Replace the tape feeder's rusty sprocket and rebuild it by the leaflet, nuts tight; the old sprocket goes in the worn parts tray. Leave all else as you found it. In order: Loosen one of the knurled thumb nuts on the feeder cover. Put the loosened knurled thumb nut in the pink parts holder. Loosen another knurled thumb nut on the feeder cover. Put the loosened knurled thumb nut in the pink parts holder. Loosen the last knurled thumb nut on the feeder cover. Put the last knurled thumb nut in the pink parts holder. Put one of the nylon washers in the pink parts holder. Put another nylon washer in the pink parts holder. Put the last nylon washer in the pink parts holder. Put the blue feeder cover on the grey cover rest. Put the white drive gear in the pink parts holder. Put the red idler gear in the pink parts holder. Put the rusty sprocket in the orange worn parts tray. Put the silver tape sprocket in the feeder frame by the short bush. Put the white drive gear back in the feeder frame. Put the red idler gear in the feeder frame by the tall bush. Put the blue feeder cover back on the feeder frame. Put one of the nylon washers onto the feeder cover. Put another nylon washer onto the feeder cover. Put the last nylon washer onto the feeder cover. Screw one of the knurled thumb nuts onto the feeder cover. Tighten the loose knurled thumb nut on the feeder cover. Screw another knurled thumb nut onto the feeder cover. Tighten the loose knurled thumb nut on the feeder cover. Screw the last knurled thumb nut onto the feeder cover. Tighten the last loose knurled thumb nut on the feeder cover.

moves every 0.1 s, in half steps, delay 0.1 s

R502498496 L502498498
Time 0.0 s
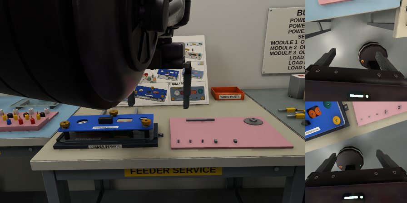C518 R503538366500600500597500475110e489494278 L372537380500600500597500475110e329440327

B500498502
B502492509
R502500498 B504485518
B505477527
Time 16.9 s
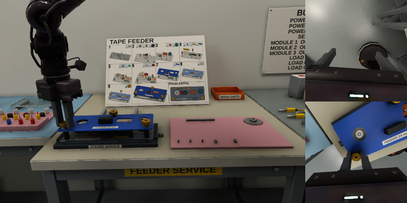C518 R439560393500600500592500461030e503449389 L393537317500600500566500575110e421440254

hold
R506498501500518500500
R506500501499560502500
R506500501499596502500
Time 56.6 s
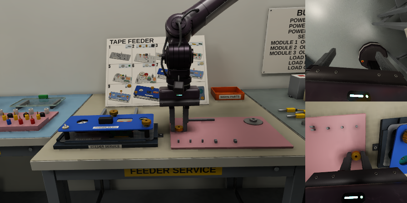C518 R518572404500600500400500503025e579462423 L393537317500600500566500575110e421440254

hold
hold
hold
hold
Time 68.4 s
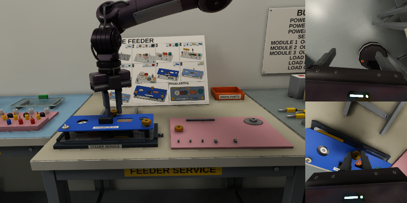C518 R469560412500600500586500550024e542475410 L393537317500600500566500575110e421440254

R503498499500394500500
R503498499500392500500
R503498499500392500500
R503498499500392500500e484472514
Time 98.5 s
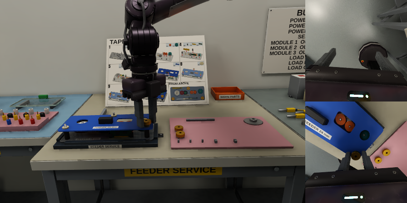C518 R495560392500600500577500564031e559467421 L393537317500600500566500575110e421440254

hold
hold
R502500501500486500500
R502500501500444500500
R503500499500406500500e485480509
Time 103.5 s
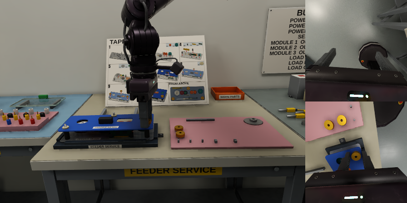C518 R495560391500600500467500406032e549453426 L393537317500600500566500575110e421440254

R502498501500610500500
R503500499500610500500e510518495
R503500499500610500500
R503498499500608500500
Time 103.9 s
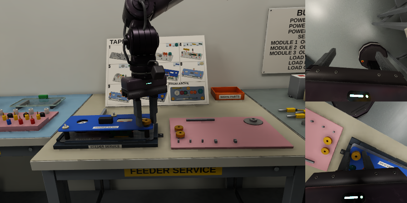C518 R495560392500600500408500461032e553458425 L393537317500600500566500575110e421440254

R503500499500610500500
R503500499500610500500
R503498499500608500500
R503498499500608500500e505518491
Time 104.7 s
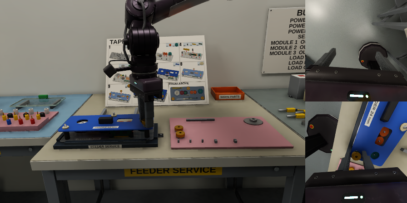C518 R495560392500600500470500595032e559468421 L393537317500600500566500575110e421440254

R503498499500610500500e505516489
R503498499500610500500
R502498501500608500500
R503500499500576500500
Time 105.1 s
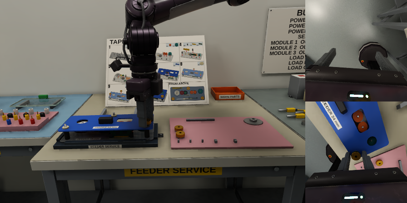C518 R495560392500600500551500586032e562472418 L393537317500600500566500575110e421440254

R503500499500532500500
hold
hold
R503498499500498500468
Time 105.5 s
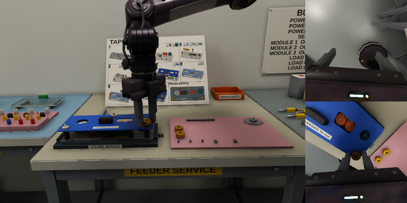C518 R495560392500600500577500564032e562474417 L393537317500600500566500575110e421440254

hold
hold
hold
hold
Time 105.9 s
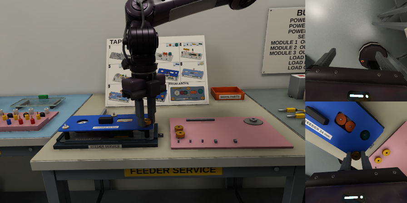C518 R495560392500600500577500564025e562474417 L393537317500600500566500575110e421440254

hold
R503500499499486502500
R503500499499446502500
R503500499500408500500
R503500499500392500500e486476515
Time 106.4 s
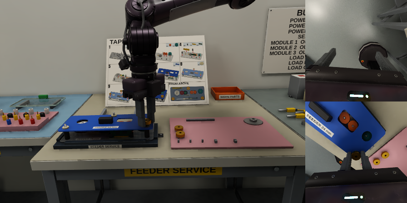C518 R495560392500600500564500577025e562473417 L393537317500600500566500575110e421440254

R503500499500390500500
R503500499500390500500
R503500499500392500500
R503500499500390500500
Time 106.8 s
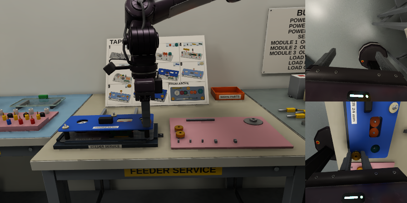C518 R495560392500600500487500599025e560468420 L393537317500600500566500575110e421440254

R503500499500390500500
R503500499500390500500e483476513
R503500499500390500500
R503500499500390500500
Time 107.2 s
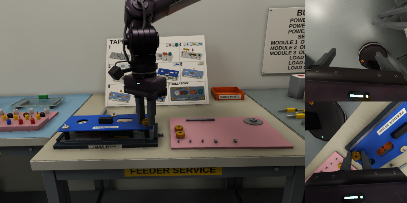C518 R495560392500600500418500557025e557464422 L393537317500600500566500575110e421440254

R503500499500390500500
R503500499500390500500
R503500499500390500500e479474508
R503500499500392500500
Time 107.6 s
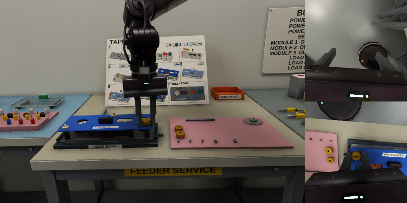C518 R495560392500600500401500487025e554459424 L393537317500600500566500575110e421440254

R503500499500392500500
R503500499500390500500
R503500499500390500500
R503500499500390500500
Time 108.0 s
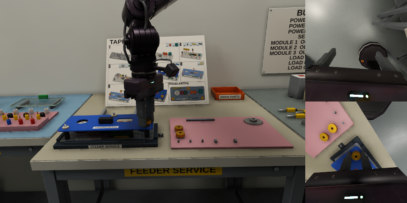C518 R495560392500600500452500413025e550454426 L393537317500600500566500575110e421440254

R503500499500390500500e473470502
R504500500500390500500
R504500500500390500500
R504500500502390501500
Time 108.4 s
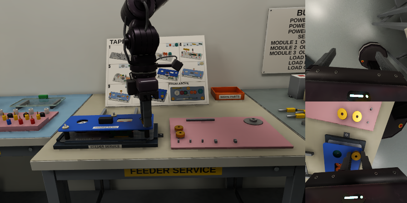C518 R495560392500600500532500405025e546448426 L393537317500600500566500575110e421440254

R504500500502390501500
R504500500500392500500
R503500502500404500500
R503500502500446500500
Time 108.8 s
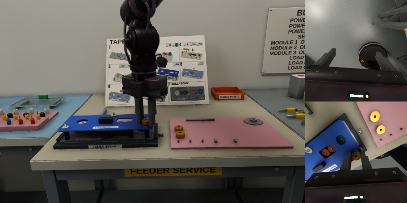C518 R495560391500600500592500460025e541442426 L393537317500600500566500575110e421440254

R503500502500484500500
hold
hold
R503500502500500500510
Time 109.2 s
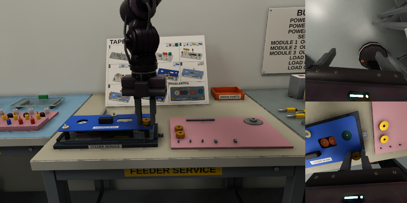C518 R495560391500600500599500484025e539440426 L393537317500600500566500575110e421440254

R503500502500500500507
hold
hold
R503498499
R501498498
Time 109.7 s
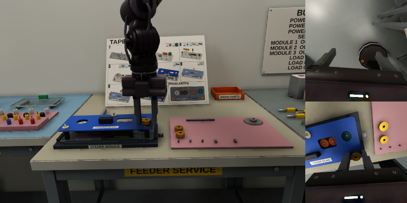C518 R495560392500600500599500484032e539440426 L393537317500600500566500575110e421440254

R501498498502514501500
R501498498500556500500
R503500499500592500500
R503500502500608500500
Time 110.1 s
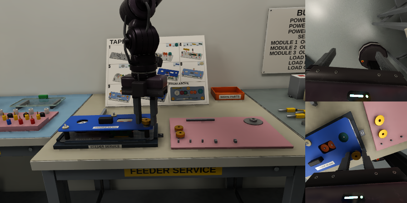C518 R495560391500600500590500457032e540442426 L393537317500600500566500575110e421440254

R503500499499610502500e519526500
R503500499500610500500
R503498499500610500500
R503498499500610500500
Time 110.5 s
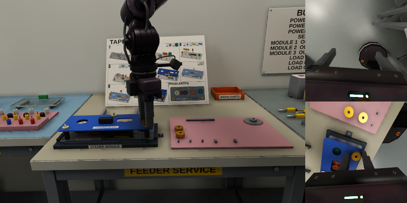C518 R495560392500600500528500404032e545448426 L393537317500600500566500575110e421440254

R503500499500608500500
R503500499502610501500
R502498501502610501500
R502498501500608500500e512520496
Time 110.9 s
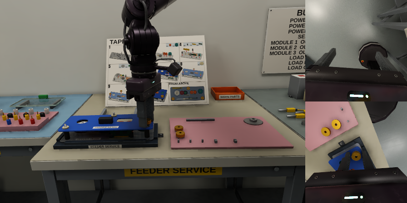C518 R495560392500600500457500410032e550454426 L393537317500600500566500575110e421440254

R503500499500610500500
R503500499500610500500
R503500499500608500500
R503500499500610500500e510518492
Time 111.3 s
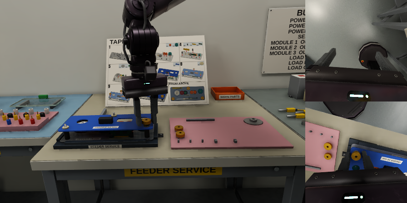C518 R495560392500600500402500481032e554459424 L393537317500600500566500575110e421440254

R503498499499610502500
R503498499500610500500
R503500499500608500500
R502500501500610500500
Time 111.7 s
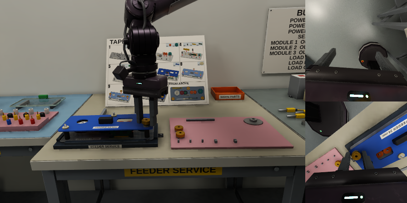C518 R495560392500600500420500560032e557463423 L393537317500600500566500575110e421440254

R503500499500610500500
R503498499500610500500e505516491
R503498499500610500500
R503500499500608500500
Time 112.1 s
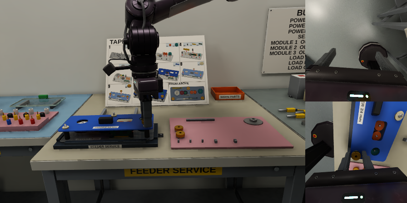C518 R495560392500600500491500600032e560468420 L393537317500600500566500575110e421440254

R503500499500608500500
R503498499500610500500
R503498499500596500500
R503500499500554500500
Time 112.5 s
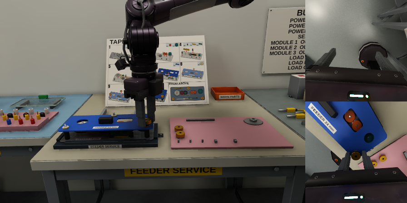C518 R495560392500600500566500575032e562473417 L393537317500600500566500575110e421440254

R503500499500516500500
hold
hold
R502498501499500502468
Re495494504
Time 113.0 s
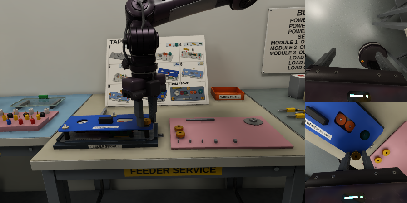C518 R495560392500600500577500564032e563474416 L393537317500600500566500575110e421440254

R503500499500500500500
hold
hold
hold
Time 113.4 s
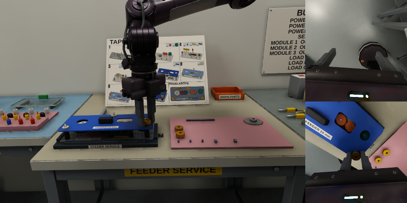C518 R495560392500600500577500564025e563473417 L393537317500600500566500575110e421440254

R504500500500486500500
R504500500500444500500
R504498500500408500500
R504498500502394501500
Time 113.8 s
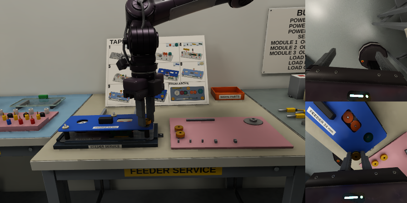C518 R495560392500600500556500583024e562472417 L393537317500600500566500575110e421440254

R504500500502390501500
R504498500500390500500e482476514
R504498500500390500500
R504498500502390501500
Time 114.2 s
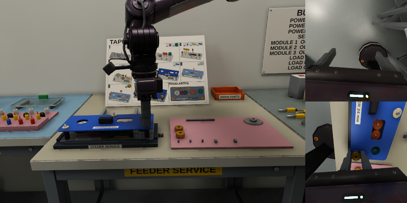C518 R495560392500600500487500599024e560468420 L393537317500600500566500575110e421440254

R504498500502390501500
R504498500502390501500
R504500500502390501500
R503498502502390501500e479476508
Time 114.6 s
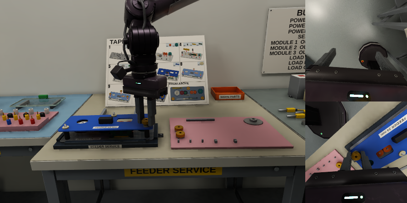C518 R495560391500600499412500548024e558464422 L393537317500600500566500575110e421440254

R503498502502390501500
R503498502502390501500
R502498501502390501500
R502498501502390501500
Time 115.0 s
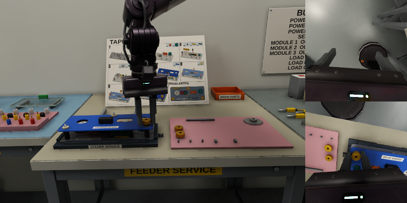C518 R495560391500600500406500467024e554459424 L393537317500600500566500575110e421440254

R502498501500390500500e477472507
R502498501500390500500
R502498501500392500500
R502498501500390500500
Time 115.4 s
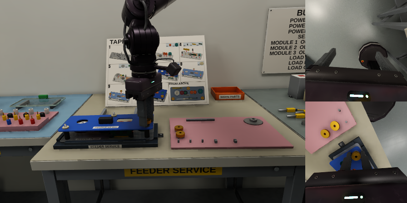C518 R495560392500600500452500412024e550454426 L393537317500600500566500575110e421440254

R502498501500390500500
R502498501500390500500e473470502
R503498499500390500500
R503498499500390500500
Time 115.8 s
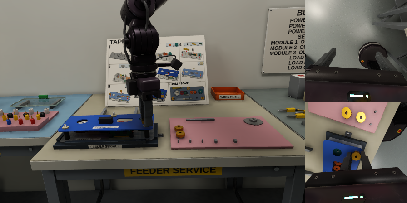C518 R495560392500600500532500405024e546448426 L393537317500600500566500575110e421440254

R503498499500392500500
R503498499500392500500
R503498499500404500500
R503498499500444500500
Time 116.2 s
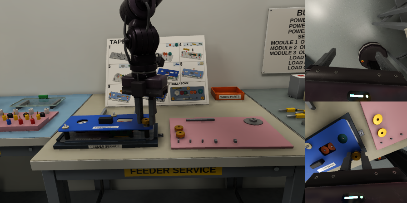C518 R495559392500600500595500468024e541442426 L393537317500600500566500575110e421440254

hold
hold
R503500499500500500510
R503500499500500500508
hold
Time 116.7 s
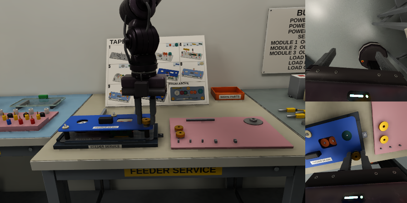C518 R495559392500600500599500484024e539440426 L393537317500600500566500575110e421440254

hold
hold
hold
R503498499499502502500
